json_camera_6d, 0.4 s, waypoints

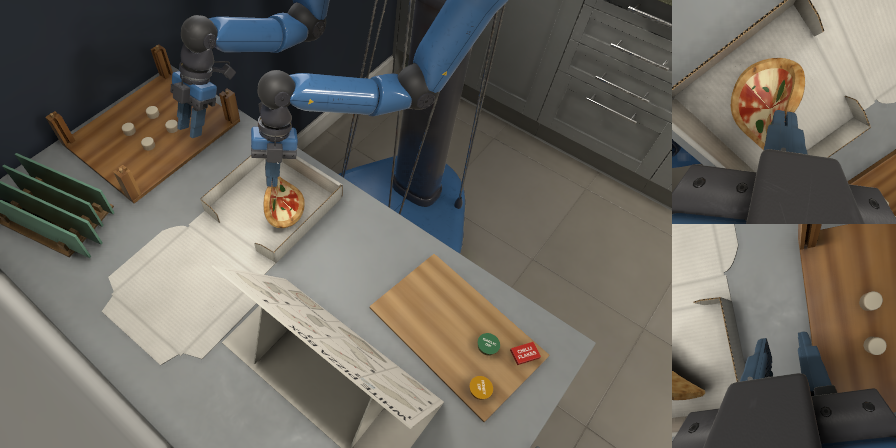R -340 -224 1320, -24 78 58, -78 -51 36, 32. L -143 -101 1269, -12 73 67, -99 0 -17, 1. Base. Camera 1109, -1 -56 -83
{"right": {"position": [-0.340, -0.224, 1.320], "rotation": [-0.582, 0.367, -0.726, -0.777, -0.514, 0.363], "gripper": 0.032}, "left": {"position": [-0.143, -0.101, 1.269], "rotation": [0.120, 0.684, -0.720, -0.986, -0.005, -0.169], "gripper": 0.001}, "base": [0.000, 0.000, 0.000]}

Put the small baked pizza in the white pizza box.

{"right": {"position": [-0.340, -0.224, 1.320], "rotation": [-0.582, 0.367, -0.726, -0.777, -0.513, 0.364], "gripper": 0.032}, "left": {"position": [-0.200, -0.069, 1.304], "rotation": [0.114, 0.732, -0.672, -0.991, 0.041, -0.124], "gripper": 0.000}, "base": [0.000, 0.000, 0.000]}
